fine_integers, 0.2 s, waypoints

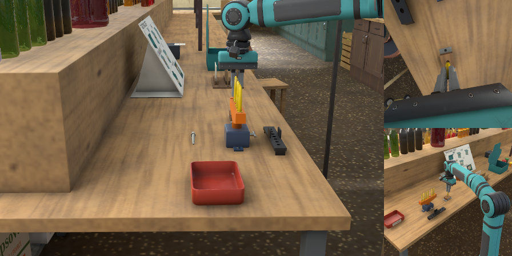R 678 -161 977, 0 0 -100, 98 19 0, 6. Camera 575 1139 1290, 17 -93 -31, -98 -18 -1
67803,-16149,97676,19997,24229,16,623

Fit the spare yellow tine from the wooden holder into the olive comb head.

67779,-16128,99452,20094,24130,25,0
